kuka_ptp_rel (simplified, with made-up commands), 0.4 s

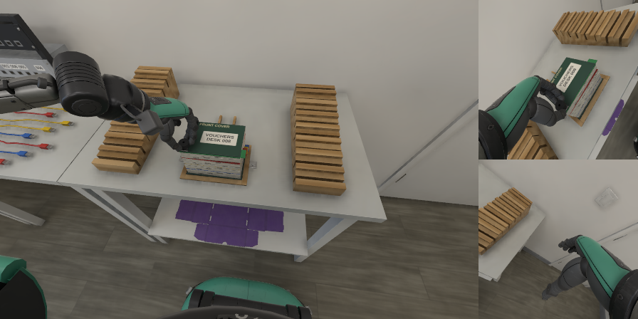R joints 117 105 -84 126 -93 76 -159, 403 -404 258, 1 1 -100, 100 0 1, 96, tips 15 -12 123, 21 106 124, 4 106 125, -13 107 122, -28 104 102. L joints 120 79 -116 135 69 -52 35, 425 190 124, -1 1 -100, -88 48 1, 17, tips 15 -31 125, 24 -62 126, 6 -64 126, -10 -43 56, -22 -42 51. Torso joints 223. Base. Head 8 45. Camera 143 12 464, 59 10 -80, 14 -99 -2

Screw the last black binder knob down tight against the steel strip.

R: PTP_REL {A1 -0.18, A2 -0.04, A3 -0.23, A4 0.01, A5 -0.18, A6 -0.24, A7 0.06}
L: PTP_REL {A1 -2.60, A2 -4.45, A3 1.92, A4 -14.32, A5 38.54, A6 -0.31, A7 -62.42}
L: GRIP(2.4)
SET_torso({t1 1.3})
